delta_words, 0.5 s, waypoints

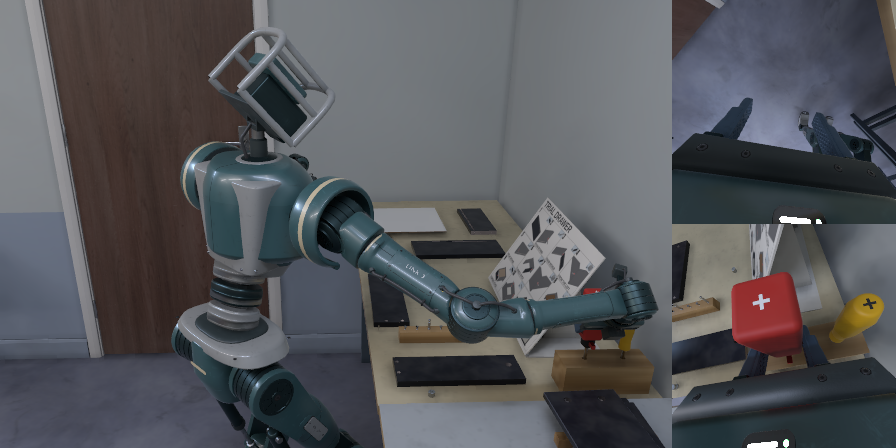R 543 677 1113, 0 70 72, 100 0 0, 42. L -131 742 1909, 0 100 -1, 68 -1 -74, 84. Base. Camera 829, 0 36 93, 100 1 0

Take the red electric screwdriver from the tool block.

R up 71 near 1 tipaway 0 close 10 L left 1 B500500500
